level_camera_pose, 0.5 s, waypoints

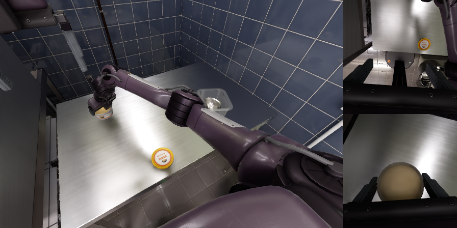R -347 512 518, -44 84 33, 60 0 80, 90. L -226 141 233, 0 100 0, 87 0 49, 110. Camera 601, 0 73 68, 100 0 0
R413628380456584533560500580090 L444535308500600500587500549110

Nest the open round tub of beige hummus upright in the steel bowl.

R456609384456584532560500580083
